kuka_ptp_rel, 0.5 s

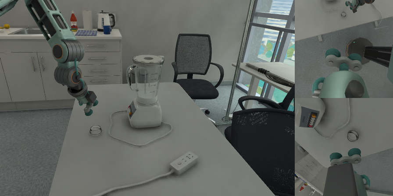R joints 115 -12 -35 134 -37 39 84, 435 -361 896, 47 -13 -87, -87 10 -49, 40. L joints 143 19 65 101 39 -49 101, 460 -4 1255, -3 -42 -91, -100 7 0, 40. Torso joints 720. Camera -236 -748 1303, 88 21 -43, 25 -97 3

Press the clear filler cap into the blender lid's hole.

R: PTP_REL {A1 -1.08, A2 0.48, A3 3.18, A4 -1.50, A5 4.18, A6 1.55, A7 -1.94}
L: PTP_REL {A1 0.08, A2 -0.04, A3 0.03, A4 -0.10, A5 0.04, A6 -0.13, A7 0.01}
SET_torso({t1 -0.9})
